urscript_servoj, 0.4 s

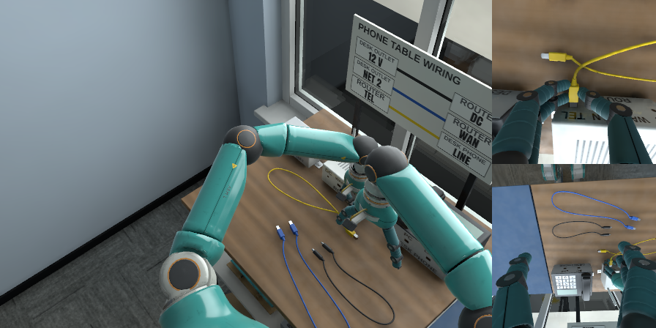R joints 151 37 -81 81 124 -98 -11, 436 56 280, 0 0 -100, 0 100 0, 126, tips 0 -75 146, 12 74 147, -12 74 147. L joints 129 62 -106 79 -67 73 128, 610 228 48, 0 -2 -100, 0 100 -2, 9, tips 0 13 145, 12 -13 146, -12 -13 146. Torso joints 362. Base. Camera -64 -253 1175, 37 54 -76, 78 -62 -7
servoj([2.6384, 0.6412, -1.4197, 1.4114, 2.1573, -1.7088, -0.1912]) # right
rq_move(0) # right
set_thumb([0.000, -0.075, 0.146]) # right
set_index([0.012, 0.074, 0.147]) # right
set_middle([-0.012, 0.074, 0.147]) # right
servoj([2.2524, 1.0873, -1.8540, 1.3710, -1.1758, 1.2817, 2.2270]) # left
rq_move(237) # left
set_thumb([0.000, 0.013, 0.145]) # left
set_index([0.012, -0.013, 0.146]) # left
set_middle([-0.012, -0.013, 0.146]) # left
set_torso([0.362])
set_base([0.000, 0.000, 0.0000])

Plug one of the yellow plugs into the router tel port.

servoj([2.6374, 0.6404, -1.4201, 1.4088, 2.1568, -1.7092, -0.1932]) # right
servoj([2.2457, 1.0710, -1.8502, 1.3357, -1.1720, 1.2868, 2.2104]) # left
rq_move(255) # left
set_thumb([0.000, -0.007, 0.135]) # left
set_index([0.012, 0.004, 0.138]) # left
set_middle([-0.012, 0.004, 0.138]) # left
set_base([0.000, 0.000, -0.0001])
